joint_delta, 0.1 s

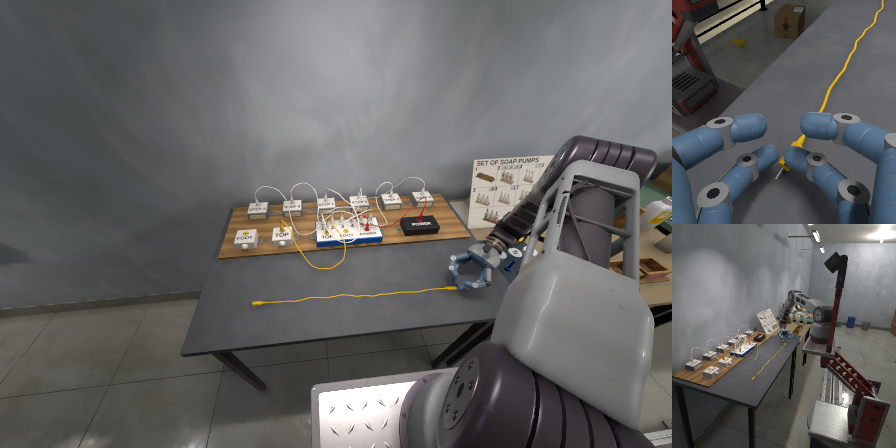R joints 43 73 77 14 89 -82, 572 -251 49, -44 75 -50, 86 51 0, 22, tips 18 -19 131, 18 19 130, -18 7 144, -18 -13 147. Torso joints 517. Base. Head -6 45. Camera 231 182 692, 71 -7 -70, -10 -100 0

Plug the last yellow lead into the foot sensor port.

R530491525551476522501t500500500i500500500m500500500r500500500 B500500500 E500500
